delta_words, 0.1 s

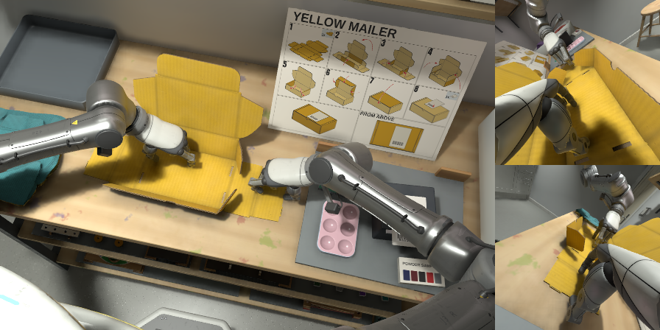R 76 962 391, -14 99 -2, -96 -14 23, 30, tips 14 18 122, 17 81 123, 7 47 80, -11 44 71. L -163 953 472, 0 100 1, -99 0 12, 45, tips 12 -9 132, 16 -94 133, 7 -47 80, -11 -44 71. Base. Camera 969, 2 90 44, 100 -2 0

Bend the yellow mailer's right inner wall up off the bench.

R left 2 up 1 away 1 tipaway 0 close 15t501506500i500500500m500500500r500500499 L left 2 down 11 away 1 tipaway 0 open 2t500501500i501499500m500500500r500500500 B500500500
